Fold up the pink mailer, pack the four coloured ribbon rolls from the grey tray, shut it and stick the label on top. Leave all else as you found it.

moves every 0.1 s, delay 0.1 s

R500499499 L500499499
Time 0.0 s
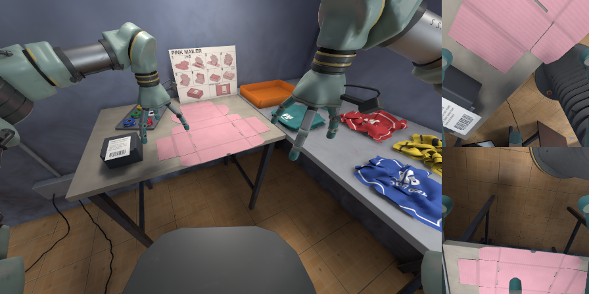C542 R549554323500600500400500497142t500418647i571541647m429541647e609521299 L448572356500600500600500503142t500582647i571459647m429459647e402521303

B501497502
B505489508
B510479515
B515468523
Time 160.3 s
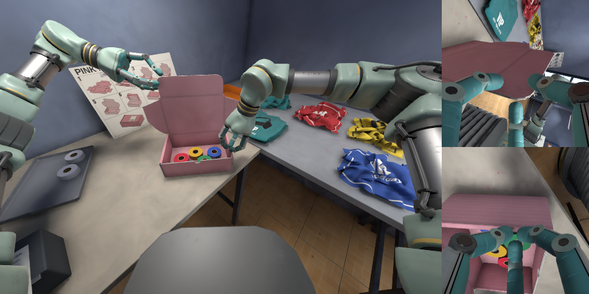C542 R508585346473596507462496407007t500488646i508505645m489506647e588525313 L449538372590543509530423557034t500525647i522488646m478488646e391540301

Ri503501502 L514505500
R500504499500500500500
Ri504502503
Lt500495500i497501501m503501501
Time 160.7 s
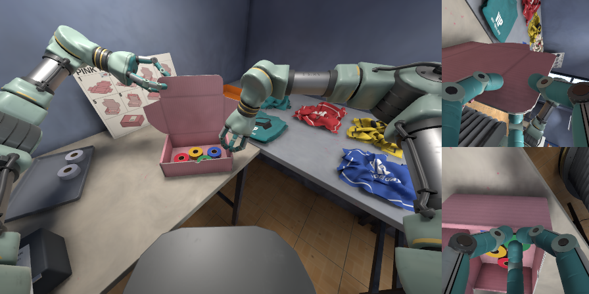C542 R508585346473596507463497407007t500488646i508505645m489506647e588525313 L452539372590542510530423557034t500525647i522488646m478488646e392541302

Ri505502503 Lt500488500i490505501m510505501
Ri506502503 Lt500488500
Ri506502504 Lt500494499i490506499m510506499
Ri507503504 Lt500495500
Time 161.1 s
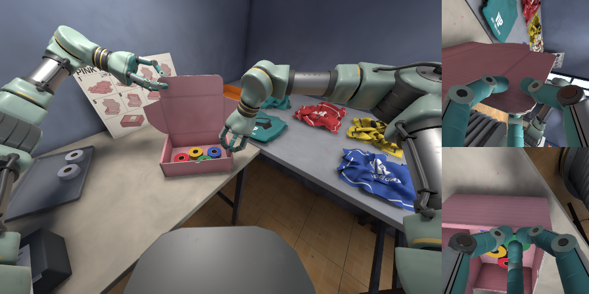C542 R508585346473596507462497407007t500488646i508505645m489506647e588525313 L452539373590542510530423557012t500513647i512493647m487492647e392541302

Lt500497499i496502498m504502498
Ri508503504 Lt500493497i493504495m507504495
Ri508503505 Lt500491495i489506493m512507493
Ri509504505 L501499498501500500500t500493496i492504495m510506494
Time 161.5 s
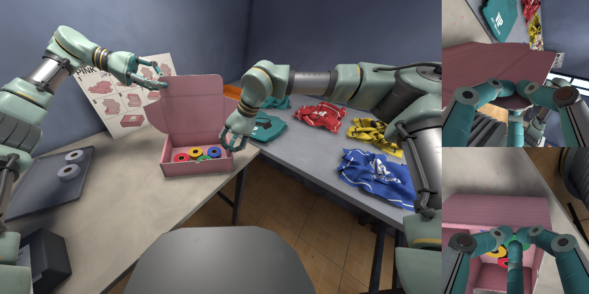C542 R508585346473596507462497407007t500488647i508505645m489506647e588525313 L452540373590543510530423557002t500509645i507497644m490495645e392541302

Ri510504505 L501499495508500500500i493503496
L501500491516500501500
Ri511504505 L501500488521500502500
Ri511505506 L501500488522500502500
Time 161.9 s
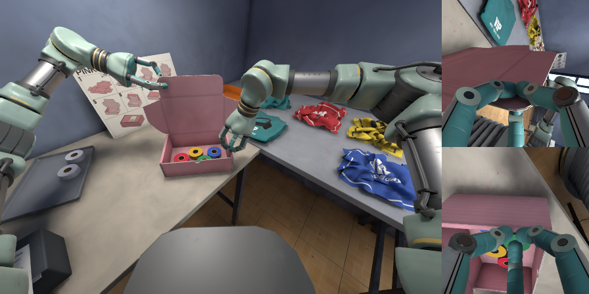C542 R508585346473596507463496407006t500488647i508505645m489506647e588525313 L453540370589542516531416544001t500509645i506497643m490496645e386545298

Ri512505506 L501500489522500503500t500493497i492504496m512505494
Ri512506506 L501501489522500503500t500491496i491505495m513506493
L501502489522500503500t500490495i490505494m515507491
Ri513506506 L501503489523500503500e484512484
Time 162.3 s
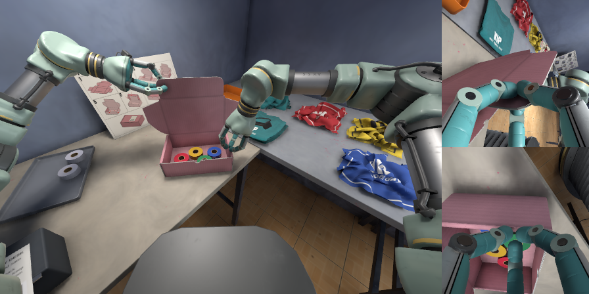C542 R508585347473596507463497407007t500488647i508505646m489506647e588525313 L453540367588539528535408519001t500509645i505498643m489497646e379550292

L501504490523500502500
Ri514507506 L501505490523500502500
L501507490522500502500
Ri515507506 L501508491522500503500
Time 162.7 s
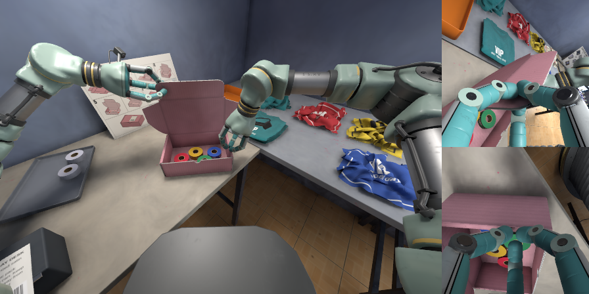C542 R508585347473596508463497407007t500488647i509505646m489506647e588525314 L453540363587531538537408492001t500510646i504498643m488498646e374555286

Ri515508506 L502509492522500503500
L501510493523500503500
Ri516508506 L501511494523500503500
Ri516509507 L501512495523500503500
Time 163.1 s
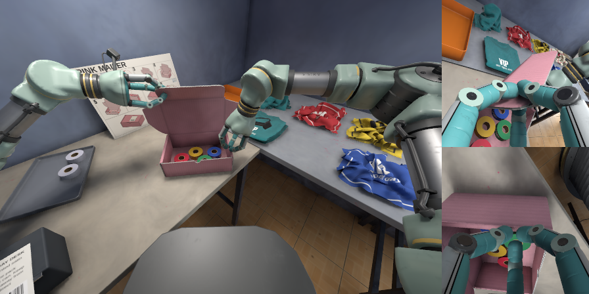C542 R507585347473596508463497407007t500488647i509505646m489506647e588525314 L454542360586523546541415466001t500510646i504499643m489499645e370561280

L501512495522500503500
Ri516509507 L501513495522500503500
L501513496522500503500
Ri517510507 L501513497522500503500
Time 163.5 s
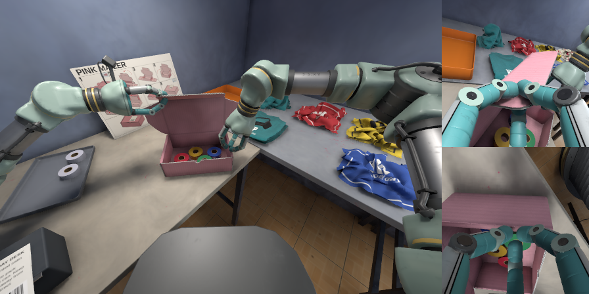C542 R507585347473596508463497407007t500488647i509505646m489506647e588525314 L454545359585512551543430444001t500510646i505499643m490499645e368567275

L501512499522500503500
L500512499522500503500
L500512500522500503500
Ri518510507 L500512500522500503500
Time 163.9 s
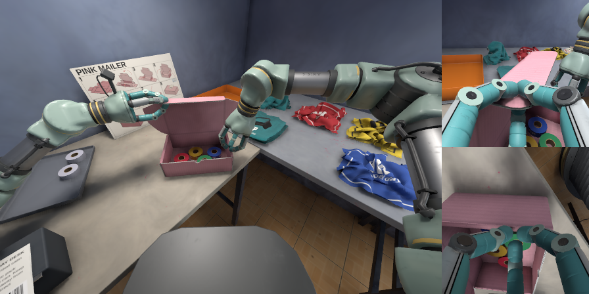C542 R507585347473596508463497407007t500488647i509505646m489506647e588525314 L454549358585500553546450426001t500510646i505499643m490498645e369576272

L500511501521500502500
L500510502520500502500
R501499499500500500500i519510507 L500499499500500500500
R501499499i519509507 L500497499
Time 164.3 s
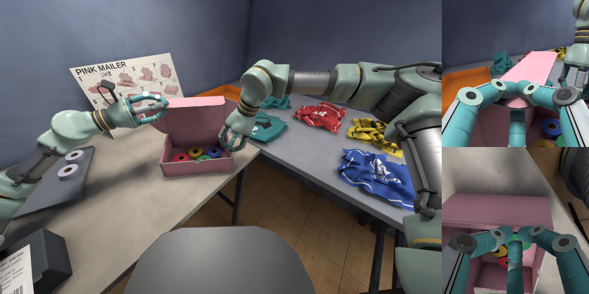C542 R508585347473596508463497407008t500488647i510506647m489506647e588525313 L454550358585495553547460421000t500509645i505499643m490498645e370581272

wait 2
Ri513506504
Ri512506504
Ri511505503 Le498492501
Ri510505503 Le494484499
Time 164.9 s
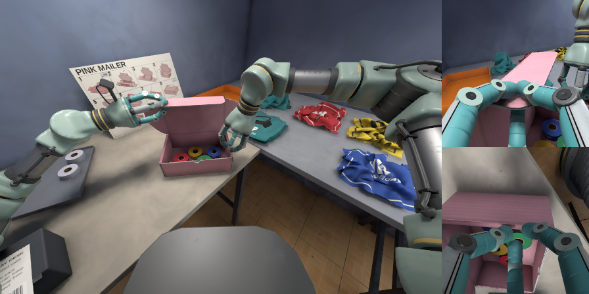C542 R507584347473596508463497407012t500488647i515509649m489506647e588524313 L454549357585495553547461421000t500509645i505498643m490498645e370580271

Ri509504503 Le492479498
Ri508504503 Le493479498
Ri507504503 Le495480500
Ri506503502 Le495481499
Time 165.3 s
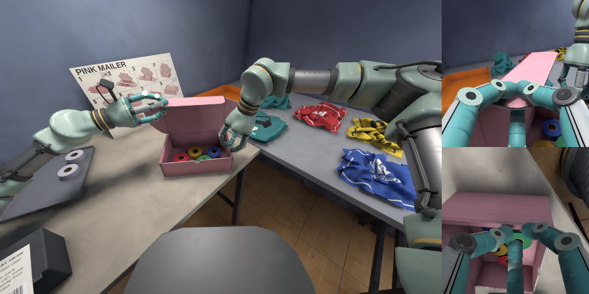C542 R507584347473596508463497407011t500488647i515508648m489506647e588524313 L454549357585495553547461421000t500509645i505498643m490498645e367572270

Ri505503502 Le496482500
Ri505502502 Le496484499
Ri504502502
Ri504502502
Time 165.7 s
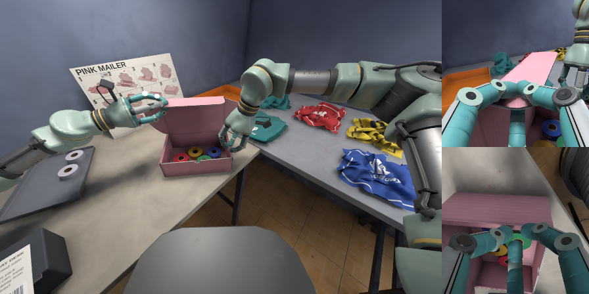C542 R507584347473596508463497407011t500488647i514508648m489506647e588524313 L454549357585495553547460421000t500509645i505498643m490498645e365566269

Ri503501502
hold
Ri502501501
hold
R500503499i501500501
R499507498i501500501
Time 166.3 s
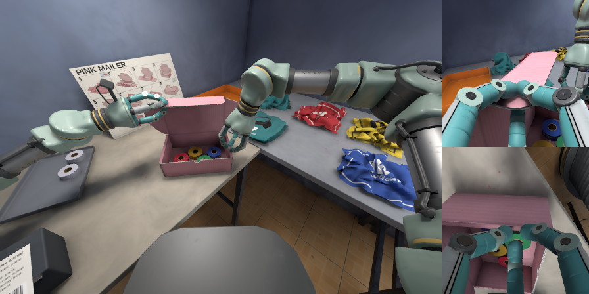C542 R507584347473596507463497407010t500488647i513508648m489506647e588524313 L454549357585495553547461421000t500509645i505498643m490498645e365565269

R498511497499501500500 L499500503
Ri502500501 L498503513497501500500
L497505523495501500500
R500507499i507502504 L497507528
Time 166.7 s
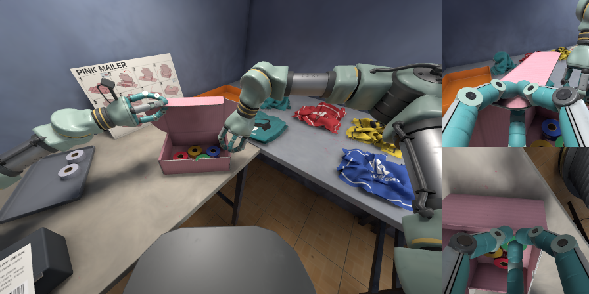C542 R507586347473596507462496408006t500488646i507505645m489506647e587525314 L453550362585496552546458422000t500509645i505499643m490497645e366566273

Ri508502504 L497508527499500500500
L497510524502500500500
Ri509502505 L497508519501500500500m514505492
Rt500499501i510503505 L499500505494500500500t500495497i495501497m509503495
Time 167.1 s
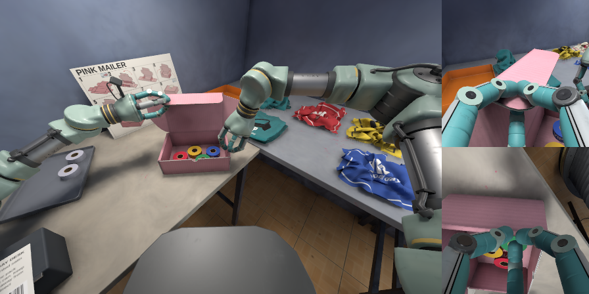C542 R507586346473596507462496408006t500488646i507505645m489506647e587525314 L452553370586496552545458421001t500509645i506499643m491497645e370569278

R500505499i511503506 L500492490486500499500t500504500i504495501m499497500
R500501499i512503506 L501487481480500498500t500508501i508492503m495495501e488464490
R501496499500499499500i513503506 L501486480479500498500t500509501i509491503m494494501
R503486500501496500500i513503506 L502486482479500498500t500510501i510491503m492495501
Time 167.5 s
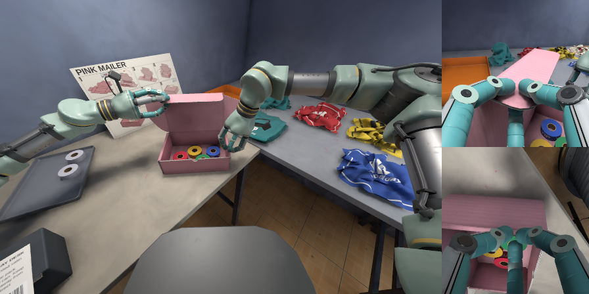C542 R507585346473596507462496408006t500488647i508505646m489506647e588525314 L452550367586503552544444430011t500515646i512495645m488493645e368562276

R507480501503493502500t500498500i514505505m499501500 L503487484479500498500t500509501i509492502
R512478503505489504500i506503501 L504487485479499498500t500508500i506496500m495497500
R516481503507485504500t500497499i497500497m497501500 L500487486479499499500t500506500i502499500
R518486504508483504500i493499496m498501500 L489486486479500499500t500502500
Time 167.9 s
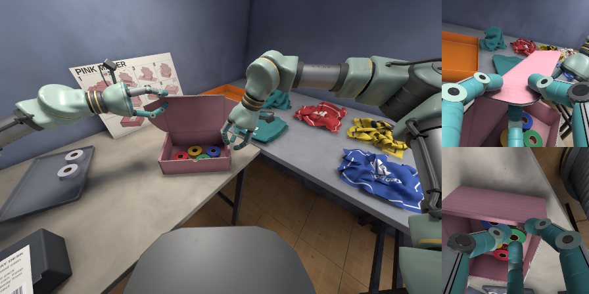C542 R510578347469595508474500403017t500486647i519509650m488507647e592523311 L453546360585516550543425450033t500527647i521487647m481489646e365548272

R519488505508482505500t500498500i496500497m497502500 L478487486478500498500t500497500i499501500m499500501
R519490506509481505500 L472489486478499498500t500496500
R519490506509481505500t500497500i501501499m498502500 L472492488480498499500
R519490505510481505500t500498500i501501500m498501500 L475495490482497502500
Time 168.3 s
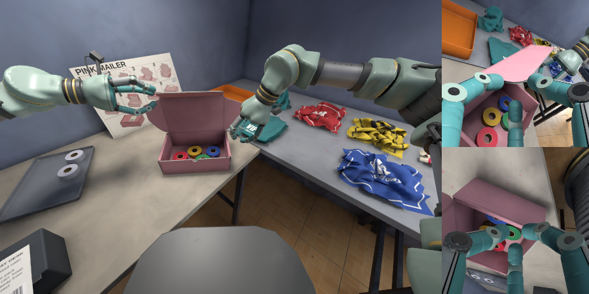C542 R517575350461592510498510401018t500483647i515508647m485509646e600525307 L443542355585527545541413473031t500524647i520488647m480489647e363543267

R519490505510482505500t500497500i502501500m498501500 L478498492484495503500t500499500i499501500m501500500
R519490505511482504500m498501500 L480500493485494504500
R519491505511483504500t500497500i502501500m498501500 L480501494485494505500
R519490505512483504500i502501500m498501500 L480501494485493505500e500487495
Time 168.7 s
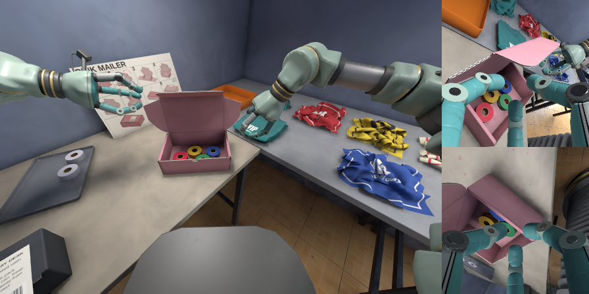C542 R523571352453588512520524405023t500480647i517510647m483510646e607528303 L435543353581539544546411494029t500523647i519489647m480489647e362539264

R518490507512483504500t500498500i502502500m498501500 L480501494486493505500
R516489509512482504500i502501500m498501500 L481502495486492504500
R512489513512482503500 L482503498486492505500
R506488518512482502500 L486506504486493505500
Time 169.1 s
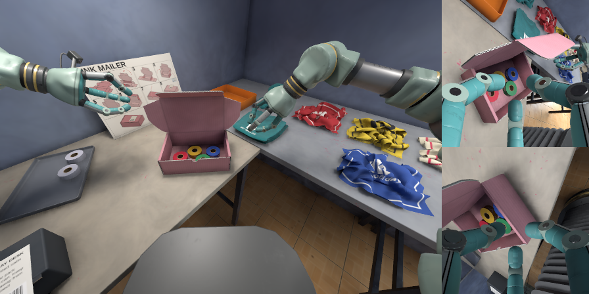C542 R529567356446583514538539416028t500478647i519511647m481511646e612531301 L427545352574551543550415515029t500523647i519489647m480489647e362535262

R500487523512482502500 L491508510486494505500
R496486527512482501500 L496511517486495506500
R495486529513483501500 L499513522485495506500
R495486529513483501500 L501514524485495506500
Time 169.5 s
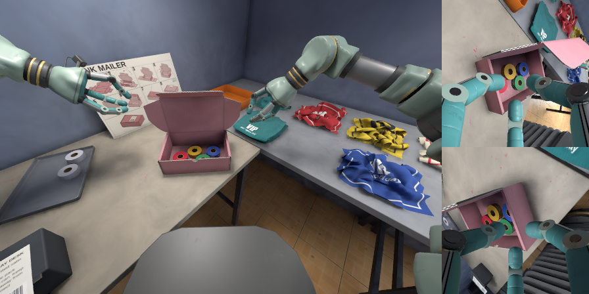C542 R528563366441580513555551434028t500478647i519511647m481511647e607531304 L424549357568564537554423534029t500523647i519489647m480489647e367531269

R495486529513483501500 L501514525486494506500
R495485529513483501500 L501515525486494507500
R495487525512485501500 L501513522488495507500
R497491515508490501500 L501508514492497504500
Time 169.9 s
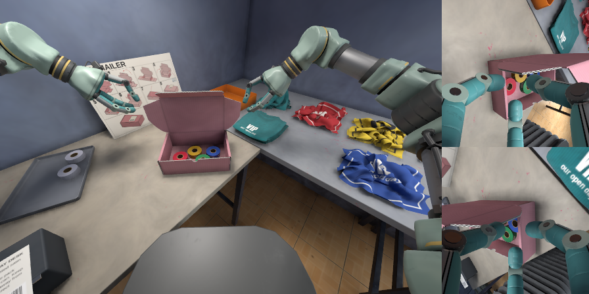C542 R525558376437577513566561456028t500478647i519511647m481511647e598530310 L424555366560575529556435551029t500523647i519489647m480489647e375526281

hold
hold
hold
hold
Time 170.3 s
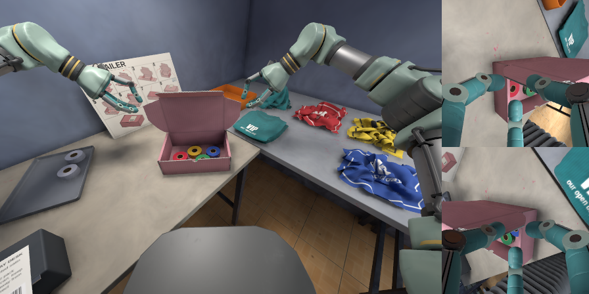C542 R525557378436576513567563460028t500478647i519511647m481511647e596530311 L424556368559576527556437554029t500523647i519489647m480489647e377526283

R493506498499504500500 L510505502499500500500
R484512497498507501500 L519512505498499499500
R476514496498507501500 L527516505e510502514
R476511496 L526513503e508502511
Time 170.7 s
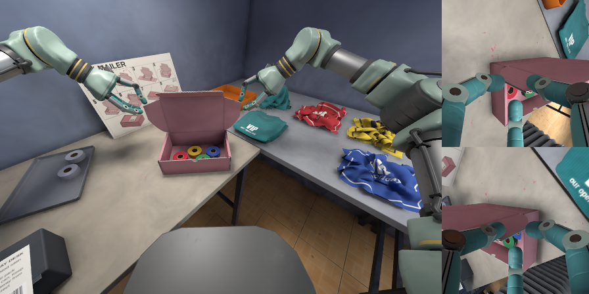C542 R520560377437576515564562455028t500478647i519511647m481511647e596531311 L429560369559576526555438555029t500523647i519489647m480489647e379527285

R483506496 L519507500500500500500
hold
hold
Rt500504500i496498500m503498500 Lt500496500i496502500m504503500
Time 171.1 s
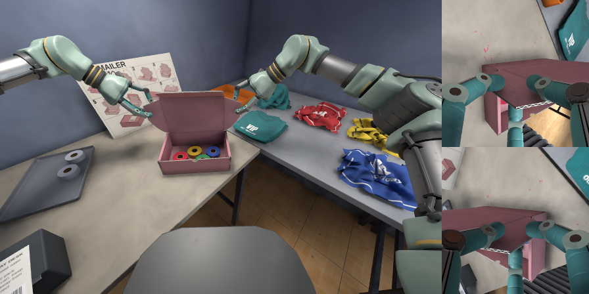C542 R516562377437576516564562454028t500478647i519511647m481511647e595532312 L434562370559576526555438555029t500523647i519489647m480489647e380527286

Rt500505500m504497500 Lt500495500i495503500m505503500
Rt500505500i496498500 Lt500495500i495503500m505503500
R500499499t500505500i495497500m504498500 Lt500495500i495503500m505503500
Rt500505500m504498500 Lt500495500i495503500m505503500
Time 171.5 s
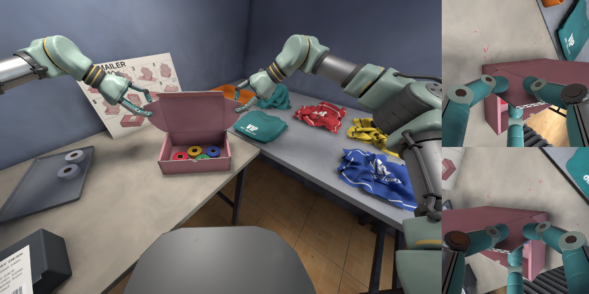C542 R516562377437576516564562454019t500483647i515509647m484509647e595532312 L434562370559576526555438555018t500518647i515491647m485491647e380527286

Rt500505500i495497500m504498500 Lt500495500i495503500m505503500
Rt500505500i495497500m505497500 Lt500495500i495503499m506503499
Rt500505500i495497500m505497500 Lt500495500i495503499m506503499
Rt500505500i495497500m505497500 Lt500495500i495503499m501501499
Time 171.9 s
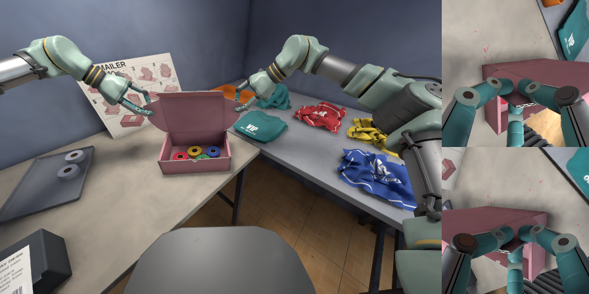C542 R516562377437576516564562454006t500490647i510505647m489506647e594532312 L434562370559576526555438555006t500511647i509495647m490494648e380527286

Rt500500499i494497500m500500499 Lt500500499i495503500
Rt500503499i496499498m504498498 Lt500498499i497501499m505503498
Rt500506497i493497495m509495495 L501499499t500495497i494502496m510506495
Rt500509496i490495493m513492493 Lt500491496i491504494m514508493
Rt500509495i489495493m513492492 Lt500491495i489504493m514508492
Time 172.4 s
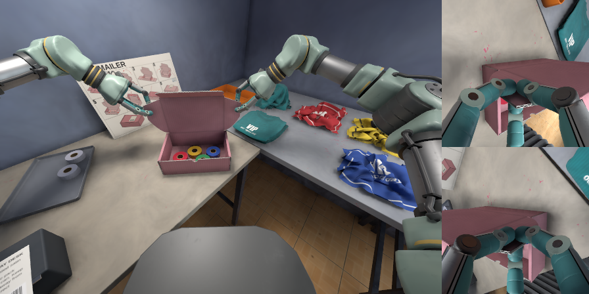C542 R516563377437576516564562454001t500492646i507503647m491505647e594532312 L434562370559576526555438555001t500509646i507497646m491495647e380527286

R501498498499501500500 L501498498499499500500
R501498494495506501500m512493493 L501498495495494498500t500492496m513508493
R501498491490512502500 L502498491491488496500i490503494
R500498488487516503500m511492493 L503498488488484495500
R499498487486517504500 L504498487487483495500
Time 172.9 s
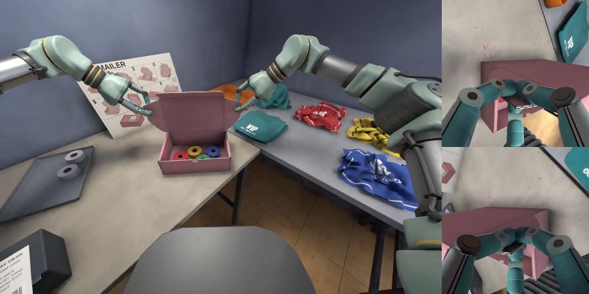C542 R516562376437576515560560446001t500493646i507503646m491506647e595532311 L434562368559576526550440562001t500508646i507498646m492495647e379527286

R498498486486517504500i489497494 L505498488487483495500
R496499487486517504500m510491493 L507499488486483494500i488502494m511510493
R494499488486517504500m509490493 L509498489486483494500
R493499488486517504500i487497493 L510498489487483494500
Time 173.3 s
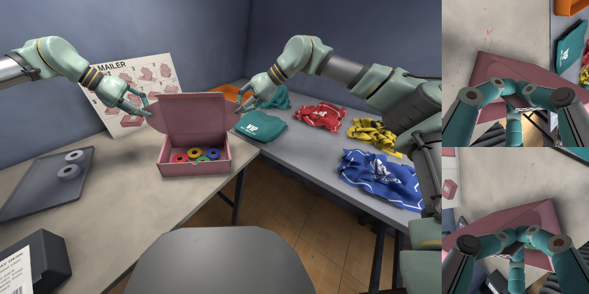C542 R515562372437576516543551425001t500493646i508502647m493507646e598532310 L435562365559577526530449581001t500507646i508498646m493493647e377526283

R492499488486517504500i487498493m507488494e500497499 L512498490487483494500t500494497i486501493m509512492
R490499488486517504500e497497501 L513499490487483494500
R489498489486517504500i487499494m506487495e496496501 L514499492487483494500
R489499490486517504500i489496493m508488494 L513499492486483494500i489504494
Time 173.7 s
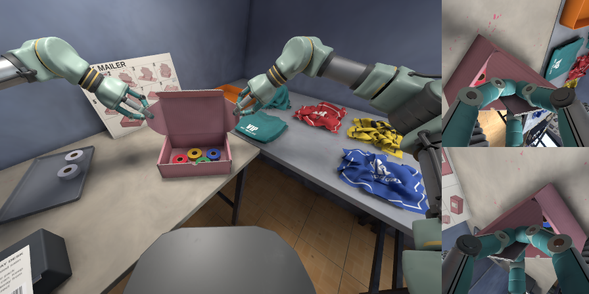C542 R513562368437576516519535408001t500493646i508502646m493507646e599530309 L438562361559576526504465593001t500507646i508498646m492494647e376525281

R488499492486517504500i489496494 L514499494486483494500
R488500493485517504500 L514499494486483494500t500493497
R487500494485516504500 L516500495486484494500i489502495
R486500494485516504500m510487492 L517500496486484494500i489503494m514509491
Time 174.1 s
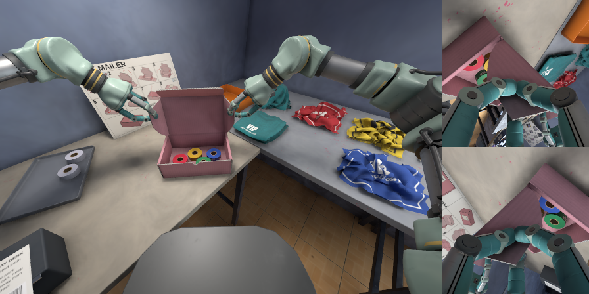C542 R510562366438576517499521402002t500493646i508502646m491508647e599529309 L441562360559576527483479596002t500508646i507499645m490493648e376524280

R484500495486516504500m513491492 L519500497486484494500t500492496m514509491e509493508
R482501494488516504500 L520501497488485494500e508493506
R486508485497511504500 L517508488497490496500
R492516475507505503500 L513516477507496498500
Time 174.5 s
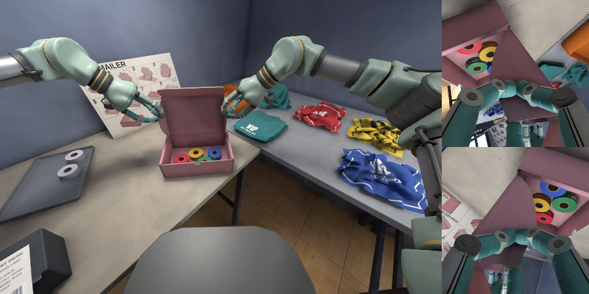C542 R505562364438576518474502403004t500494645i505504645m485509649e597528310 L446562359558576528459498591004t500507645i505497645m487490649e377521280

R497524467514500503500 L510524468515500500500
R499528467517498503500 L507528468518502501500
R500530473516497502500 L505529474517502501500
R501529480514497502500 L504528481514502500500
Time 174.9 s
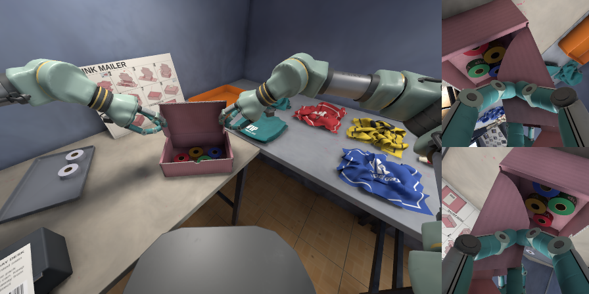C542 R505569355437570534471519406004t500494644i504505645m484508650e607532306 L448569350556570543457481588003t500507645i505497645m486492649e368526270

R500525485511498502500 L503525486510502500500
R500520488508498501500 L503521488507502500500
R500512492505498501500 L502513492504502500500
L502507495
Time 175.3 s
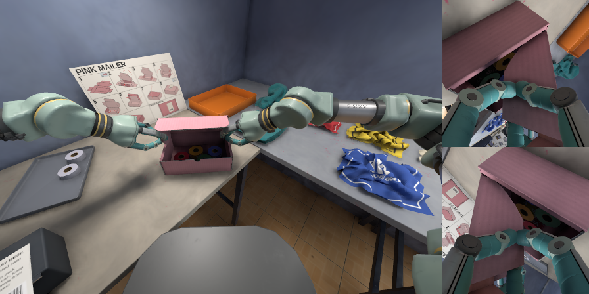C542 R505577349436564542471531409003t500494645i504505645m485507649e610537303 L448577345556565552457469585003t500507645i505497645m486492649e364531265

hold
R498501498
hold
hold
hold
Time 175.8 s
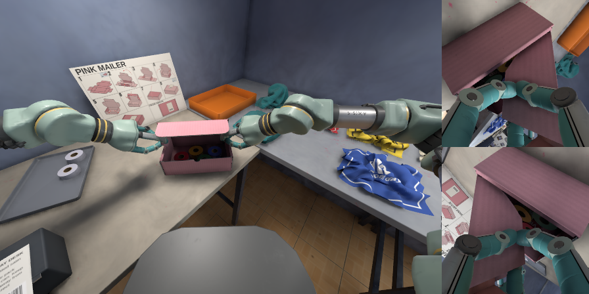C542 R506578349435563542471531409003t500494645i504505645m485507649e611538303 L448578344556564553457468585003t500508645i505497645m486492649e364532265

L504499496501502500500t500491496i490506494m520512489
L504498494501502501500t500490495i488507492m522513487
L504497494t500494496i493504495m517509490
L504498495t500503499i503498499m507503495
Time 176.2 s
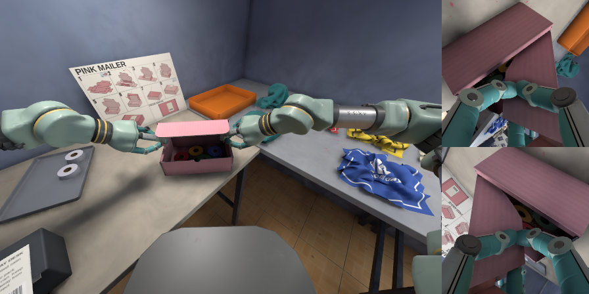C542 R506578349435563542471531409003t500494645i504505645m485507649e611538303 L448578343555564553458467584003t500508646i505497645m486493649e364531264

L504498497t500509501i510494502m499498498
L504498498501502499500t500510502i511494503
Lt500510503m499497498
Lt500508502i504498501
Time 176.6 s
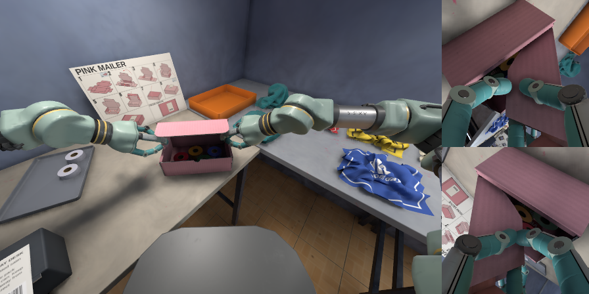C542 R505578349435563542471531409003t500494645i504505645m485507649e611538303 L449578342556564553458467585018t500516646i514492647m484491647e364532264

hold
L501499499t500504501
L500502492502502502500
L498505485503503503500t500501500i498501499
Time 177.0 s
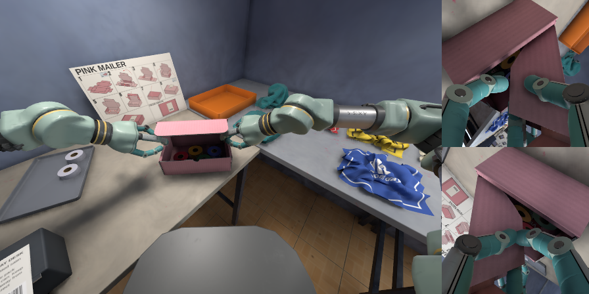C542 R505578349435563542471531409003t500494645i504505645m485507649e611538303 L449578342556564553459466585023t500522647i516491647m484490646e364532264

L493506478503503503500t500493497i493504496m506504497
L486503477502503502500t500489496i490505495m509505496
L476492481500502502500t500493498i495503498m505503498e490507473
L471481488497500503500t500504501i506497502m496498502
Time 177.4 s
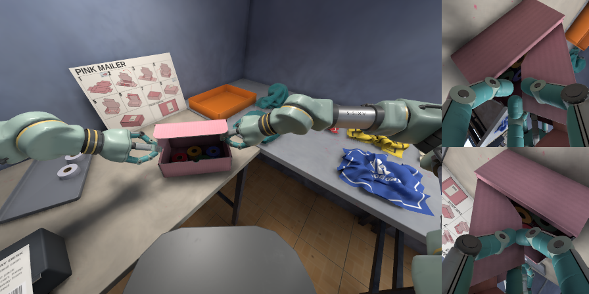C542 R505578349435563542472531409003t500494645i505504645m486506649e611538303 L444579334556564552463463585007t500514644i508495643m490494643e360536255

L478471495493500505500t500510502i512493503m489494503
L491467500490499507500t500507502i510494503m492495503
L502464504488499509500t500509501i510494502m490495502
L506463506487499510500t500504501i505497501m495497501
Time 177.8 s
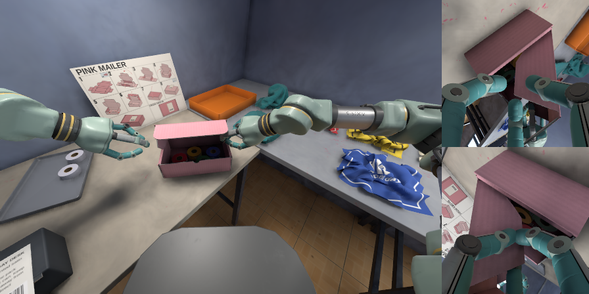C542 R505579349435564542472532409003t500494645i505504645m486506649e611538304 L438569334550574545465470588030t500524647i520489646m480489647e361530255

L507463506487499510500t500508500i508495500m492496500
L508464505487499510500t500503500i503498500m497498500e528455525
L511467505488499510500t500508500i507496500m493496500e532455525
L515471506488500511500t500503500i503498500m497498500
